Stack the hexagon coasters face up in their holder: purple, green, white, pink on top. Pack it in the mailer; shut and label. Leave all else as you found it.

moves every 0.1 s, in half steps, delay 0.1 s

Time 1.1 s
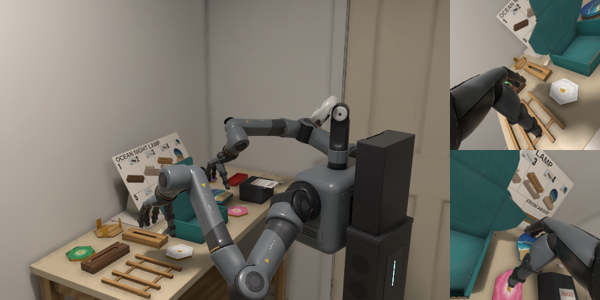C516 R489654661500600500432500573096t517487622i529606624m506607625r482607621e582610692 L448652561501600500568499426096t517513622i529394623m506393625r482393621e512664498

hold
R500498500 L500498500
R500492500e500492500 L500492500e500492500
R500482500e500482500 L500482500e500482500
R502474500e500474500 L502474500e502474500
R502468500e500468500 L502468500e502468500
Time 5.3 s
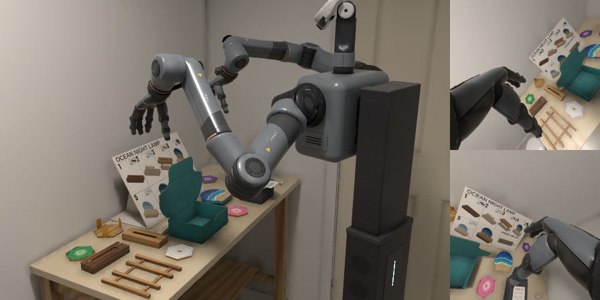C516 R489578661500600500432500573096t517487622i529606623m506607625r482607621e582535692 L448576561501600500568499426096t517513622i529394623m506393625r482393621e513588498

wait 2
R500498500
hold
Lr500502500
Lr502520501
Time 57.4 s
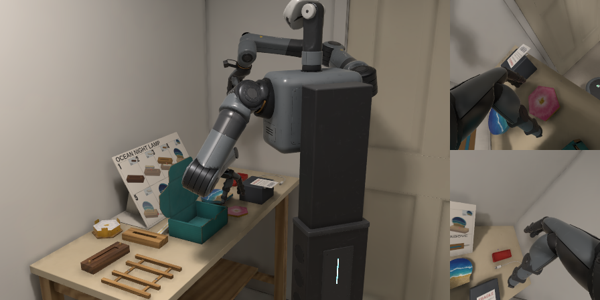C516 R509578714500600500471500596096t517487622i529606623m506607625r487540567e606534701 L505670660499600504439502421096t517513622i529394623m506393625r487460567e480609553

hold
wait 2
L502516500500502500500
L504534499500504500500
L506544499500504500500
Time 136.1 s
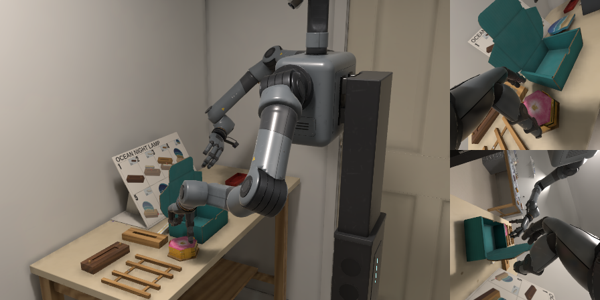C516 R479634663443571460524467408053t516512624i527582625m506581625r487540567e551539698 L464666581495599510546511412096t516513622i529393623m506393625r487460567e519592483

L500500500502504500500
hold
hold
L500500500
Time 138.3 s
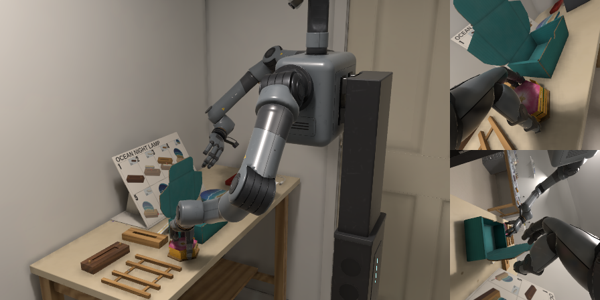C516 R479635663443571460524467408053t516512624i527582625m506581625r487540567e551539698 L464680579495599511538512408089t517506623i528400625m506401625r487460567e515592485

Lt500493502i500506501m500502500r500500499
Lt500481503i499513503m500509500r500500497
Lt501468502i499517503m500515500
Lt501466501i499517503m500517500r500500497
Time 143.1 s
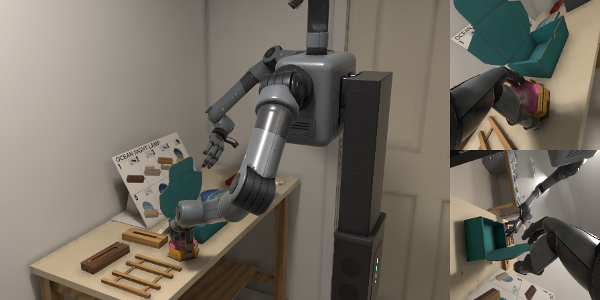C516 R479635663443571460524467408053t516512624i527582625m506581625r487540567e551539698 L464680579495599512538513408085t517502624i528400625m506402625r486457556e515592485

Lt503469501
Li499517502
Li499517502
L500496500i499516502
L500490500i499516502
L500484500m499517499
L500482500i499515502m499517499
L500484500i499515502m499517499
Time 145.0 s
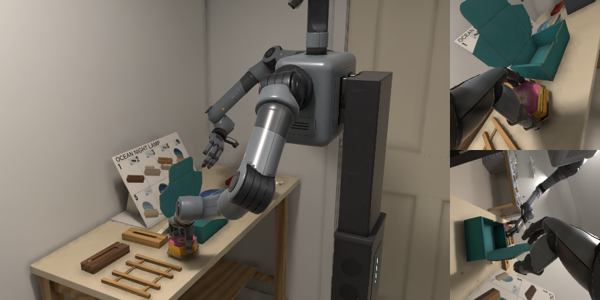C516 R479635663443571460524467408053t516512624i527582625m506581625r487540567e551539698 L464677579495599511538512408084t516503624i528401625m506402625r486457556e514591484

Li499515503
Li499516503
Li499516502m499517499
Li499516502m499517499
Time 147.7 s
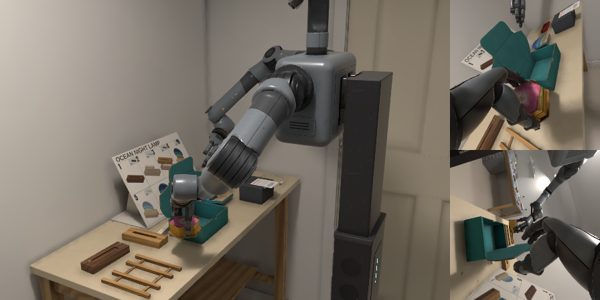C516 R479635663443571460524467408053t516512624i527582625m506581625r487540567e551539698 L467657577497599512519512403084t517503624i528401625m506402625r486457556e501569476

L536458532500538498500i500515502m499517499
L537466552500538500500i500515502m499517499
L533476568498538500500t501469500i500515502m499517499
L527488585498538498500i500515502m499517499
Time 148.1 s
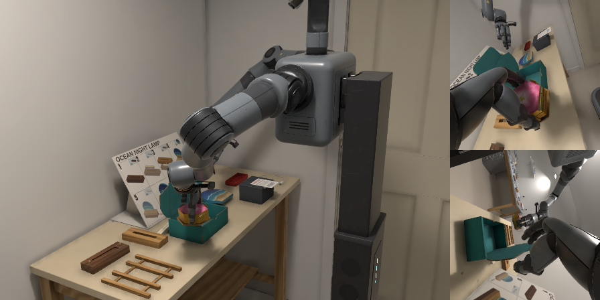C516 R479635663443571460524467408053t516512624i527582625m506581625r487540567e551539698 L474649583500599513491513401084t517503624i528401625m506402625r486457556e488556481

L514504597500538498500i500515502m499517499
L501518605500536498500i500515502m499517499
L491526602500530500500t502468501i500514503m499517500
L486528597502522500500i500514503m499517500
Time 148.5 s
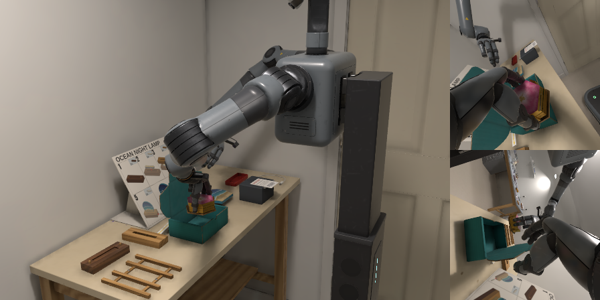C516 R479634663443571460524467408053t516512624i527582625m506581625r487540567e551539698 L477650603505599511464512407084t516503624i528401625m506402625r486457556e477567498

L486528578500514500500i500515502m499517499e479534585
L487520554t502469501i500516502m499517499e486520562
L492510531502502502500i500516502m499517499
L497504510i500515502m499517499
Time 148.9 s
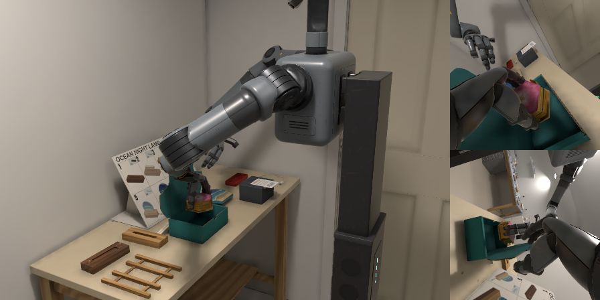C516 R479635663443571460524467408053t516512624i527582625m506581625r487540567e551539698 L474657621506599510453512413085t516503624i528401625m506402625r486457556e472575517

Li500515502m499517499
L500498498i500515502m499517499
Li500515502m499517499
Li500515502m499517499
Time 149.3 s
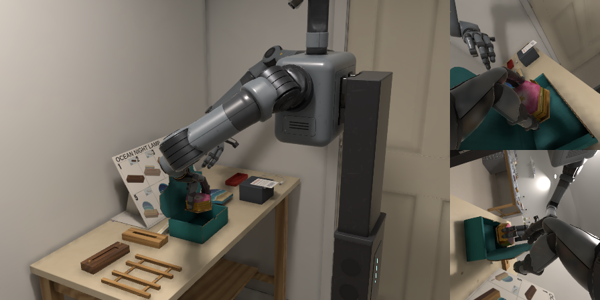C516 R479634663443571460524467408053t516512624i527582625m506581625r487540567e551539698 L473657622506599511453513413085t516503624i528401625m506402625r486457556e472576518

Li500515502m499517499
Li500515502m499517499
Li500515502m499517499
Li500515502m499517499
Li500515502m499517499
Li500515502m499517499
Li500515502m499517499
L500500498i500515502m499517499
L496514497i500515502m499517499
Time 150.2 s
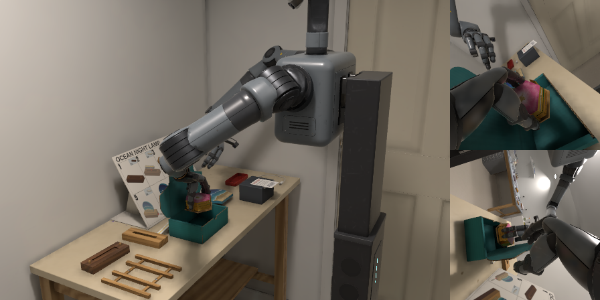C516 R479635663443571460524467408053t516512624i527582625m506581625r487540567e551539698 L473657622506599511453512413085t516503624i528401625m506402625r486457556e472576518

L491528495t503468500i500515502m499517499
L494538497i500515502m499517499
L496544499i500515502m499517499
L500548498i500515502m499517499
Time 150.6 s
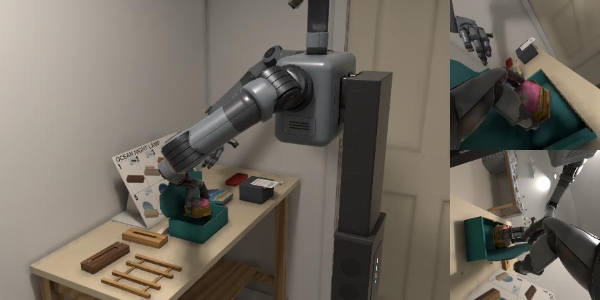C516 R479635663443571460524467408053t516512624i527582625m506581625r487540567e551539698 L472663622506599511453513413084t517503624i528401625m506402625r486457556e473579519

L500548498i500515502m499517499
L500542500500500500500i500515502m499517499
L500536500i500515502m499517499
L500524500i500515502m499517499
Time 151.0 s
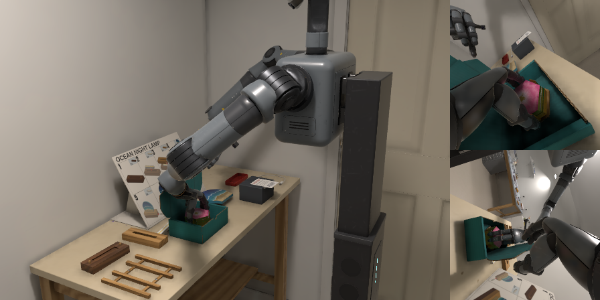C516 R479635663443571460524467408053t516512624i527582625m506581625r487540567e551539698 L472674621506599511453512413084t517503624i528401625m506402625r486457556e475584523

L500516500i500515502m499517499
L500512500i500515502m499517499
L502510500i500515502m499517499
L502506500i500515502m499517499
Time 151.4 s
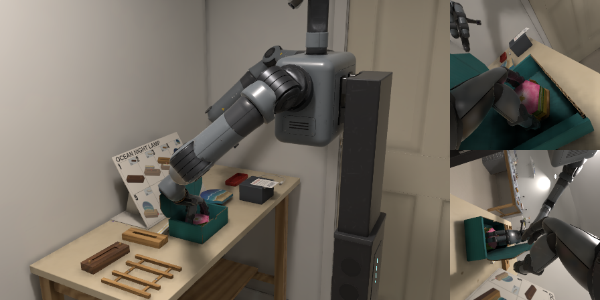C516 R479635663443571460524467408053t516512624i527582625m506581625r487540567e551539698 L472679621506599511453512413084t517503624i528401625m506402625r486457556e477587525

Li500515502m499517499
Lt502469501i500515503m499517500
Li500515503m499517500
Li500515502m499517499
Li500516502m499517499
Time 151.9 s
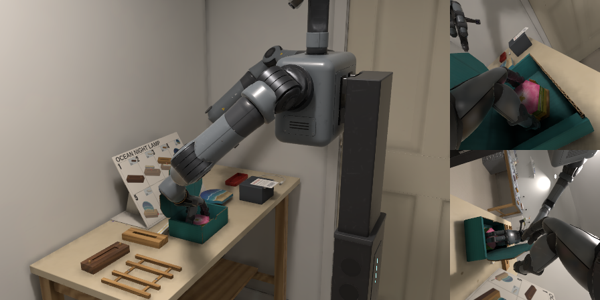C516 R479635663443571460524467408053t516512624i527582625m506581625r487540567e551539698 L472679621506599511453513413085t517503624i528400625m506402625r486457556e477587525

Li500516502m499517499
Lt501469500i500515502m499517499
Li500515502m499517499
Li500515502m499517499
Li500515502m499517499
Lt502469501i500515503m499517500
Li500515503m499517500
Li500515502m499517499
Li500516502m499517499
Li500516502m499517499
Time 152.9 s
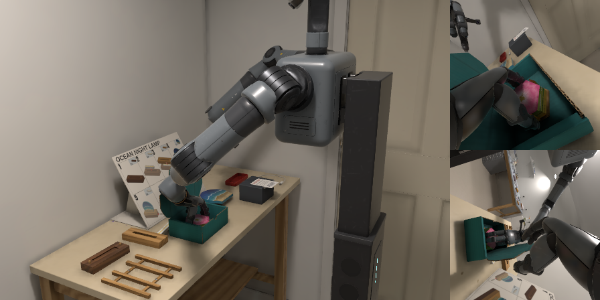C516 R479634663443571460524467408053t516512624i527582625m506581625r487540567e551539698 L472680621506599511453513413085t516503624i528401625m506402625r486457556e477587525

Li500515502m499517499
Li500515502m499517499
Li500515502m499517499
Li500515502m499517499
Li500515502m499517499
Lt503469500i500515502m499517499
Li500515502m499517499
Lt503469501i500515503m499517500
Li500515503m498517500
Li500515502m498517499
Li500516502m498517499
Li500516502m498517499
Li500515502m498517499
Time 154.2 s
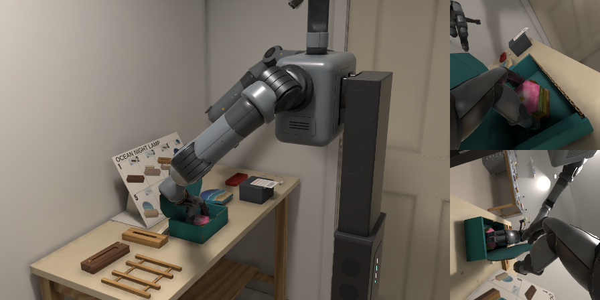C516 R479634663443571460524467408053t516512624i527582625m506581625r487540567e551539698 L472680621506599511453513413084t517503624i528401625m506402625r486457556e477587525

Li500515502m498517499
Li500515502m498517499
Li500515502m498517499
Li501515502m498517499
Li501515502m498517499
Li501515502m498517499
Li501515502m498517499
Li501515502m498516499
Lt502469501i501515503m498516500
Li501515503m498517500
Li501515502m498517499
Li501516502m498517499
Li501516502m498517499
Li501515502m498517499
Li501515502m498517499
Li501515502m498517499
Li501515502m498517499
Li501515502m498517499
Li501515502m498517499
Li501515502m498517499
Li501515502m498517499
Li501515503m498517500
Li501515503m498517500
Li501515502m498517499
Li501516502m498517499
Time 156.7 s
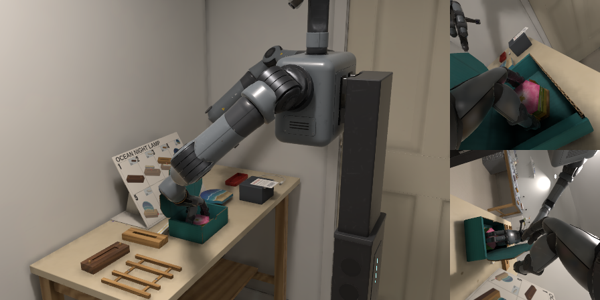C516 R479634663443571460524467408053t516512624i527582625m506581625r487540567e551539698 L472679621506599511453513413085t517503624i528400625m506402625r486457556e477587525

Li501516502m498517499
Li501515502m498517499
Li501515502m498517499
Lt501472501i501513502m499515499
L500500500t500488501i501506501m499507500
L498498500t500501500i500500501m500500501
L498496500i500499500m500499500
L500496500t500501500i500499500m500499500
L500496500t500501500i500499500m500498500
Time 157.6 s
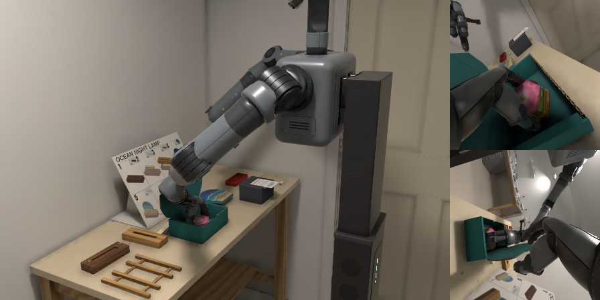C516 R479635663443571460524467408053t516512624i527582625m506581625r487540567e551539698 L472679621506599511453512413089t516505624i529398625m506401626r486457556e477587525

L500494500t500503500i500497500m500497500
L500486500t501507499i500496499m500494500r500502504
L502472500t501507498m500495499r500501505e489482491
L502450500r500500506e482470484
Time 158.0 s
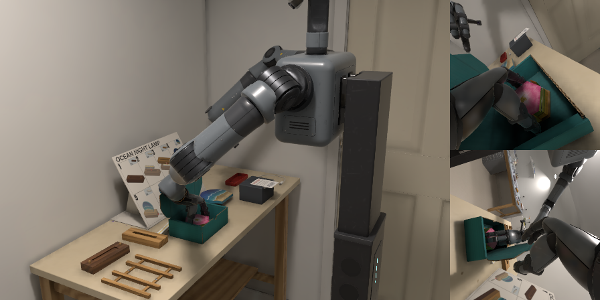C516 R479634663443571460524467408053t516512624i527582625m506581625r487540567e551539698 L472678621506599511453512413096t516509623i529396624m506397626r487458557e477586524

L500430500t500501500r500501506
L505418495m500499500
L511410491t500498501i500501501m500501500r500501503
L517424476504504501500t500496501i500502501m500502500
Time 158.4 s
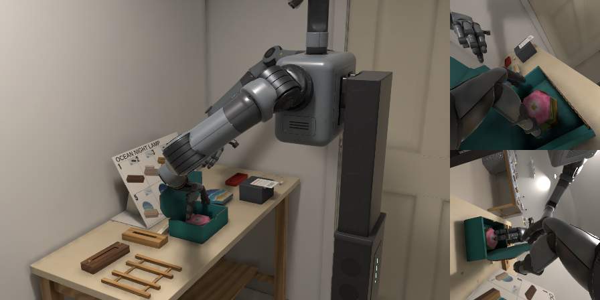C516 R479635663443571460524467409053t516512624i527582625m506581625r487540567e551539698 L472663621506599511453512413096t517513622i529393623m506394625r487460565e473579519

L519442459509510505500t500499500i500501500m500501500r500500501
L519458445515514506500t500497501i500502501
L517466439517516506500t500489503i500505502m500505501r500500499
L512472438519516506500t500495501i499505501m500503500r500500501
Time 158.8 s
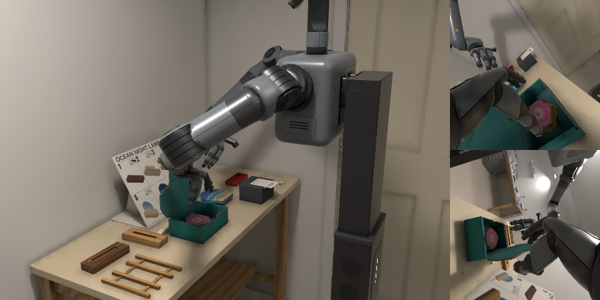C516 R479635663443571460524467409053t516512624i527582625m506581625r487540567e551539698 L476649613503598517447516417096t517511622i529396624m506395625r487460566e474571506

L509474440519516508500t500497500i500505500m500504500
L503478445517516508500t499499499i500502499m500504499r500500501
L499480448517516506500t500498500i500499499m500504500
L494482452519516506500t500497500i500497498m500505500e522478465
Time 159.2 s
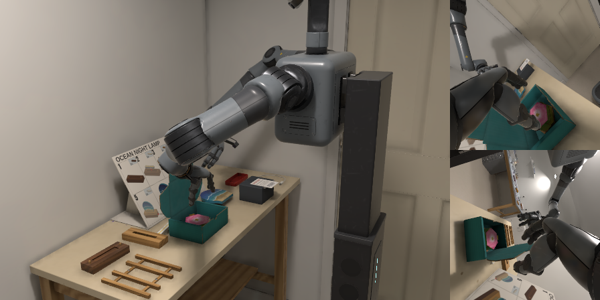C516 R479634663443571460524467409053t516512624i527582625m506581625r487540567e551539698 L478643601500595531437524426084t517504624i528405627m506400625r487460567e479564493

L489486457519516508500t500496500i500497498m500505500
L479490464517516508500t500496500i500502498m500505500
L474490471517516506500t500499500i500500498m500501500
L467492480519516508500t500491501i500497499m500505500r500500498
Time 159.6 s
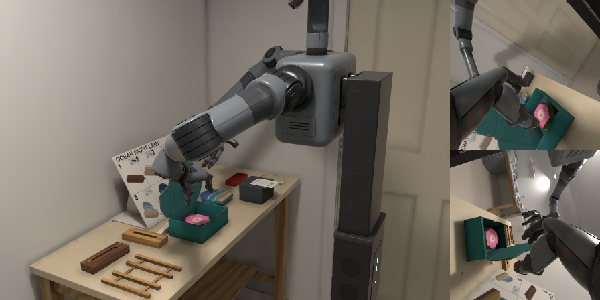C516 R479634663443571460524467408053t516512624i527582625m506581625r487540567e551539698 L475639592498590544427529438076t517499624i528407627m506406625r487460567e484560486

L460492487519516508500t500498500i501494499m500503500r500500499
L451494494519516508500t500498499i500502499m500505500
L443494499517516508500t500500499i499508499m500505500r500500501
L437496508517516508500t500497500i499509500m500505500
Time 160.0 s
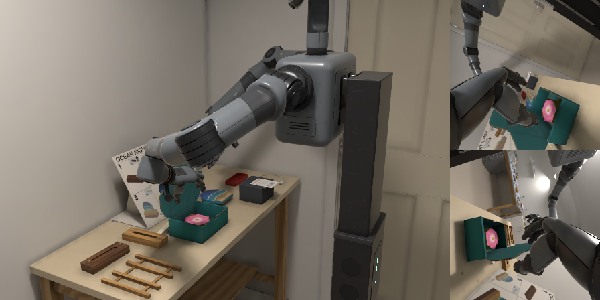C516 R479634663443571460524467408053t516512624i527582625m506581625r487540567e551539698 L467637589499582557418533452071t517495624i528405625m506410625r487460566e485564486

L433496514517514508500t500495500i499510500m500505500e477532543
L430494519515512506500i500504500m500505500e472526550
L426494523511510507500t500496500i500503500m500503500e471526556
L438496522507506505500t500496500m500502500e474520552
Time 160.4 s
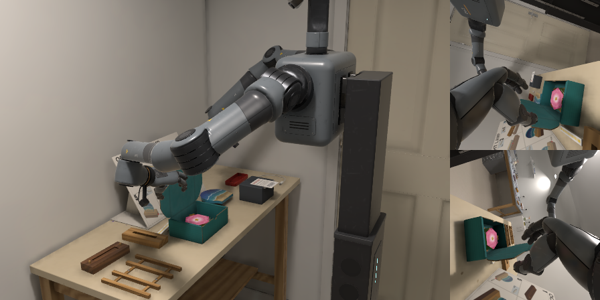C516 R479634663443571460524467408053t516512624i527582625m506581625r487540567e551539698 L452636592502574567412533466058t517491624i527417625m506417625r487460567e481571495

L454496518504502501500t499500500i500500499e481510539
L475498509t500496500i500502500m500502500
L492498503t499500500i500501500m500499500
Lm500499500
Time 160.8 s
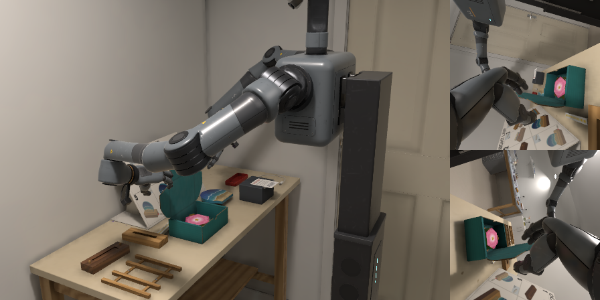C516 R479635663443571460524467408053t516512624i527582625m506581625r487540567e551539698 L441635596503571570411533470053t517488624i527418625m506419625r487460567e477574504

Lt500501500m500499500
hold
hold
hold
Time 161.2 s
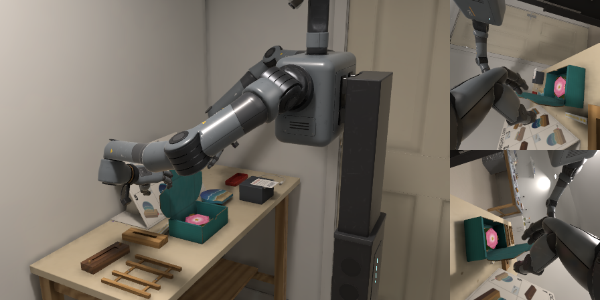C516 R479634663443571460524467408053t516512624i527582625m506581625r487540567e551539698 L441635596503571570411533470053t517488624i527418625m506418625r487460567e477574504

R498498498498502498500
R494498497495510495500
R487498496493520489500
R479498495486528484500
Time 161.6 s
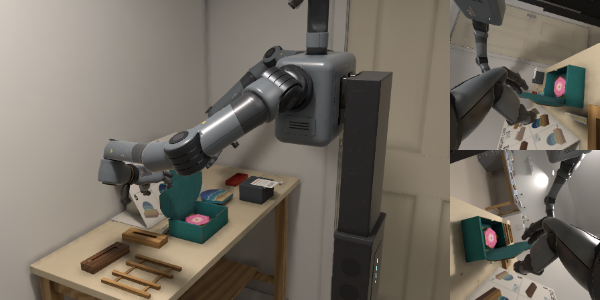C516 R478634662443572461518464408053t516512624i527582625m506581625r487540567e551539698 L441635596503571570411533470053t517488624i527418625m506418625r487460567e477574504

R473496495479538478500
R467494496474546471500
R466494498467554466500e517514508
R462494503459560461500e524516511
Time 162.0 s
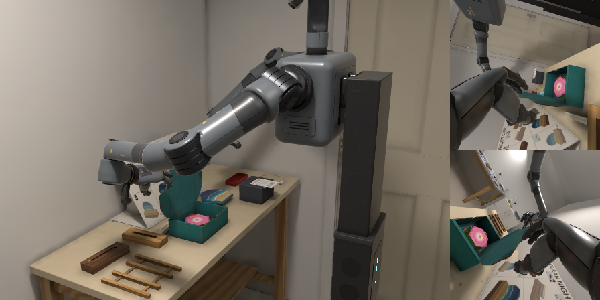C516 R471634661446577465481449416053t516512624i527582625m506581625r487540567e552540699 L441635596503571570411533470053t517488624i527418625m506418625r487460567e477574504

R461492511450566456500e526518511
R462490517441572451500
R463492523433578448500
R466496531423582445500e530520510
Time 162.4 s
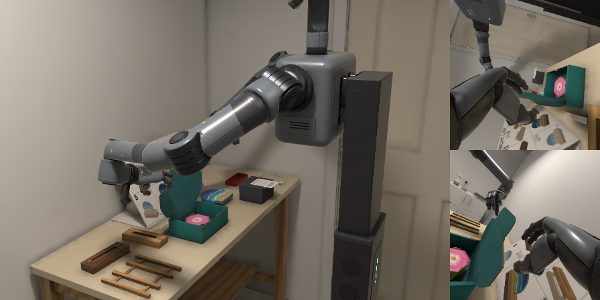C516 R463632664455580459428441464053t516512624i527582625m506581625r487540567e556544700 L441635596503571570411533470053t517488624i527418625m506418625r487460567e477574504

R471500538414584444500e532522510
R479502545408586445500e535524510
R488508548400592444500e537522509
R500516548394592445500e535522508
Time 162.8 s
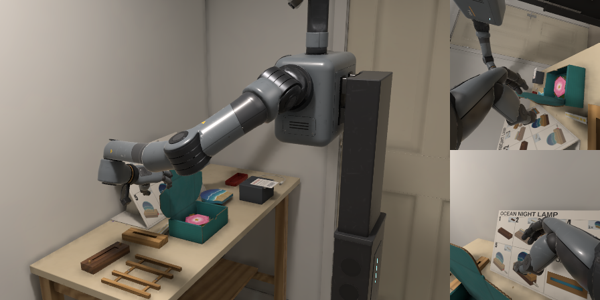C516 R457632672454563438414483548053t516512624i527582625m506581625r487540567e562548702 L441635596503571570411533470053t517488624i527418625m506418625r487460567e477574504

R512520547390592445500e535522506
R522524544392592445500e535518506
R533528534390594445500e537518505
R543528525390594445500
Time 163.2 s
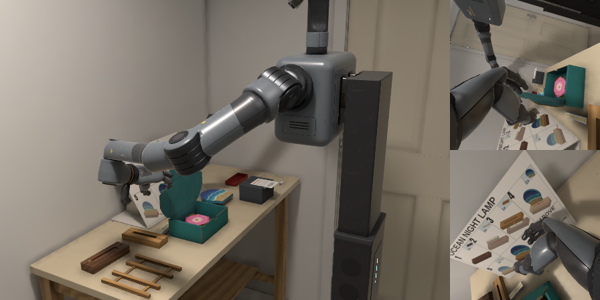C516 R460635681428534439473567569053t516512624i527582625m506581625r487540567e570552704 L441635596503571570411533470053t517488624i527418625m506418625r487460567e477574504

R550524510396588445500
R554518495398582444500e529512502
R554508483404578446500e532514502
R557498473408572443500e534508502
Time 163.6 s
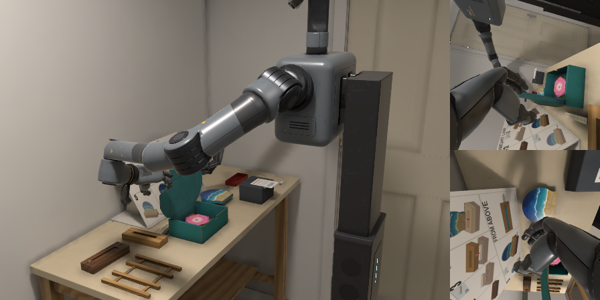C516 R470640683410532471535593494053t516512624i527582625m506581625r487540567e577555705 L441635596503571570411533470053t517488624i527418625m506418625r487460567e477574504

R552484465412562445500e528508500
R550474463417554446500e526510499
R546466462423548449500e524508499
R540460465431540452500e520506499
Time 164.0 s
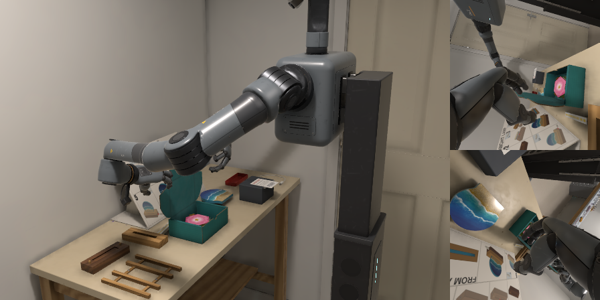C516 R482637676419556483547546425053t516512624i527582625m506581625r487540567e584557705 L441635596503571570411533470053t517488624i527418625m506418625r487460567e477574504

R534456469438530455500
R529456474445524463500
R524458479454518468500
R518462486463514474500e514506498
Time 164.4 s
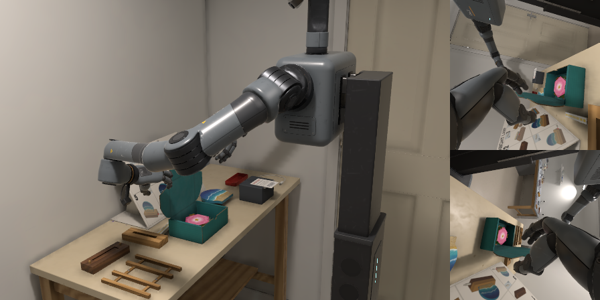C516 R490628669434570471533492406053t516512624i527582625m506581625r487540567e588556705 L441635596503571570411533470053t517488624i527418625m506418625r487460567e477574504

R515468488469510480500
R511478493478506485500
R505486495487502492500
hold
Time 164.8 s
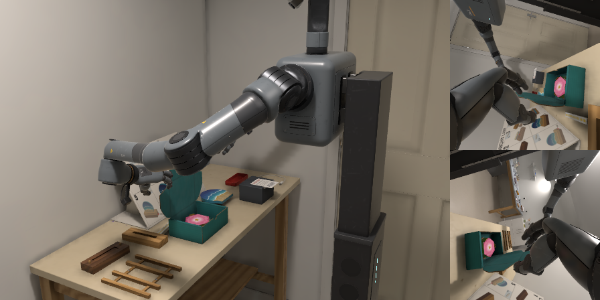C516 R494621667442572460524468408053t516512624i527582625m506581625r487540567e591557705 L441635596503571570411533470053t517488624i527418625m506418625r487460567e477574504

hold
hold
R490508497
R477518493
R462532489
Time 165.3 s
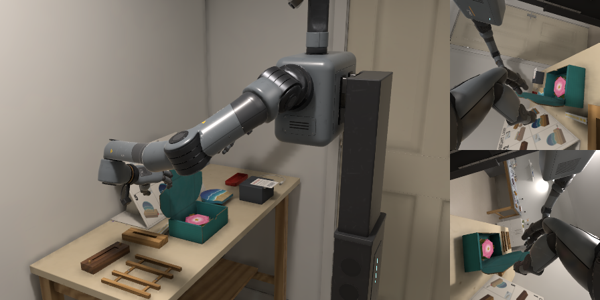C516 R493622666443571459524467409053t516512624i527582625m506581625r487540567e590558705 L441635596503571570411533470053t517488624i527418625m506418625r487460567e477574504

R450542486
R446544485
R448540484
R462530487
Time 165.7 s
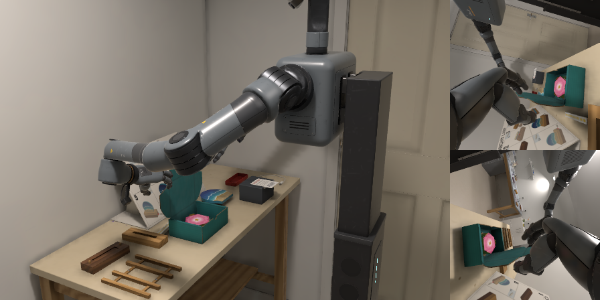C516 R483630663443571459524467409053t516512624i527582625m506581625r487540567e579566702 L441635596503571570411533470053t517488624i527418625m506418625r487460567e477574504

R477518491
R490508497
hold
hold
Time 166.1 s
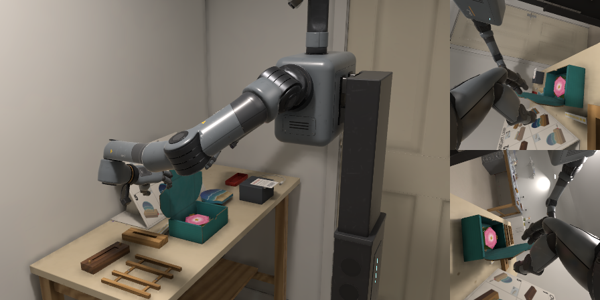C516 R477635661443571459524467409053t516512624i527582625m506581625r487540567e573570699 L441635596503571570411533470053t517488624i527418625m506418625r487460567e477574504

hold
hold
R491514493 L503514510
R484528486 L509530521
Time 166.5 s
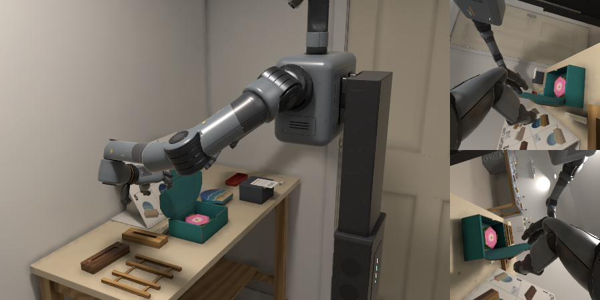C516 R476635661443571460524467409053t516512624i527582625m506581625r487540567e573570699 L441635596502571570411533470053t517488624i527418625m506418625r487460567e477574504

R479540476500498500500 L514540530498498500500
R476546473m500499500 L514544532
R480540472500500498500t501505500i500497500m500498500r500500499 L516540528498496498500t500495500i500502500m500502500r500500499
R489528477499504494500t500502500i500498500 L511526521498494496500t500498500r500500499
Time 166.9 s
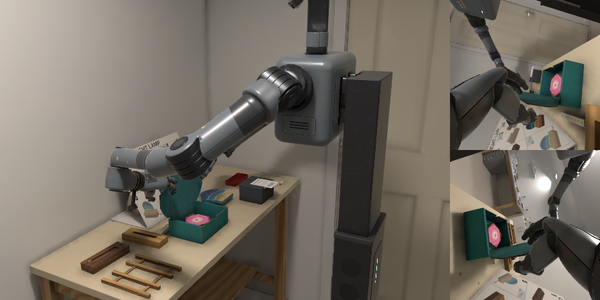C516 R472644656443571459525467409052t516512624i527581625m506581625r487540567e567575695 L444644603502572569411533469053t517488624i527418625m506418625r487460567e477579509

R494512487499508490500t501505499i500497500m500497499 L507512511493492493500t500496500i500502500m500502500
R499502494498510488500t501515497i499492499m500492498r500500498 L505502505491490491500t501487498i499507499m500507498r500500498
R500496498496512486500t500503500i500496500m500496500r500500501 L504498501491490489500t500496500i500505500m500505500r500500501
R500498498496512484500t500507500i500496500m500497500r500500499 L504498501491488489500t500496500m500503500r500500501
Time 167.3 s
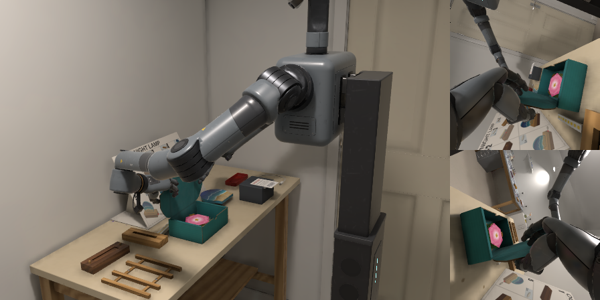C516 R471647654447575461516464408035t517523622i526575624m506575623r487540565e565577693 L446647605502575566415536461038t517479623i526424624m506424624r487460565e477580511

R501498494497514488500t501512498i500494499m500495499r500500497 L504496501493484491500t501489498i499507499m500507499r500500498e500490484
R503498494497520492500t502519495i499491498m500492497r500500497 L506498499495480493500t501485497i499508499m500508498
R507498493497528494500t501511497i500495499m500494498r500500497 L510498499497474494500t501482495i499509498m500510497r500500497
R509496489497534494500t501512497i500494499m500491498r500500497 L514496498497468494500t501489497i500505499m500507498r500500497
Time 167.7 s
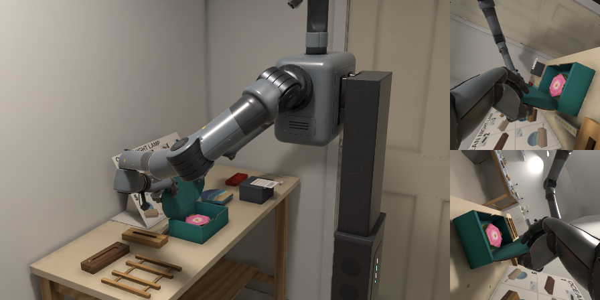C516 R471647653448578466501461408022t517531621i525567623m506572623r487540563e568577695 L446647605499579562424539448024t517471622i525432624m506429623r487460564e478579507

R509494489497536494500t501508498i500497500m500492499 L514496498498464496500t502493498i500504499m500507499r500500497
R509496489499536496500t502507499m500493500r500500497 L514496500499464496500t501498500i500501500m500504500
R507496489499536496500t502504500i500500501 L512496502499464496500t500499500i500499500m500501500r500500501e515480462
R505498489498536496500t502502500i500501501m500497500r500500498 L510498503498464496500i500499500m500500499r500500502e510474466
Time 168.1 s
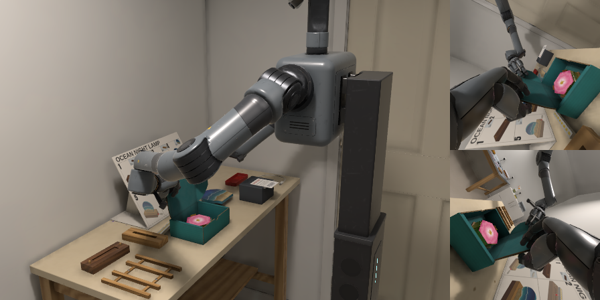C516 R473646651444580479475460412018t516532622i525564623m506568623r487540559e578578696 L449646605486580558442540430018t516468621i525436623m506432624r487460561e483577498

R505498489498538496500t502501500i500502501m500499500r500500501 L512498502498464496500m500500499e507474473
R505498489498538496500t501497501i500503501m500500501r500500505 L512498502499464496500t502505502i500496502m500498501r500500505e501470480
R504496487496536497500t501495501i500503501m500502501r500499506 L513496504501464494500t502507502m500501501e491464489
R502496488496536497500t502497501m500501501r500500506 L513496506501464492500t502504501i500498501m500498501
